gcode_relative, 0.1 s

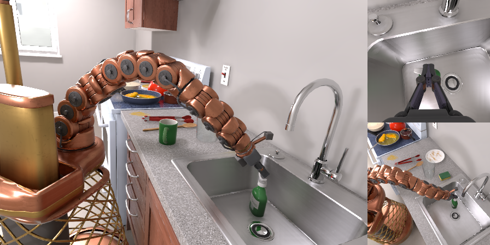R 184 -768 910, 39 -58 -72, -83 -56 0, 0. Camera -642 -755 1339, 88 34 -33, 39 -92 9

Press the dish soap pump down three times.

G91 G1 X0.1 Y-0.8 Z0.7
